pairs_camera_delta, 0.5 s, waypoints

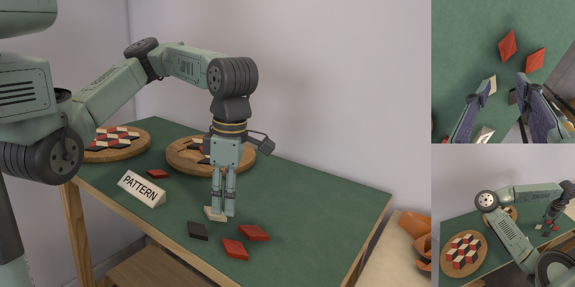R 21 113 613, -3 92 39, -23 37 -90, 42. Base. Camera 1270, 3 -92 -38

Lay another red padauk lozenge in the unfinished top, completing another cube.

position x=+16 y=+42 z=-58 rotation rx=-0.3 ry=+0.8 rz=+0.2 | base forward=+0 left=+1 turn_left=+0.0
